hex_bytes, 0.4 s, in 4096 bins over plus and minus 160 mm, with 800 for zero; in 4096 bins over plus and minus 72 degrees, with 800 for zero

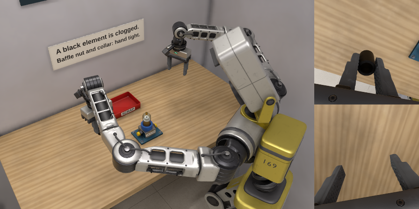R 102 843 1254, -1 100 0, -84 0 54, 75. L -218 855 865, 0 100 0, 72 0 70, 25. Base. Camera 1047, 0 65 76, 100 -1 0

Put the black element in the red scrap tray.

7ED7F67FC8008008005218128157F6800800800D3C9FC7D56C8
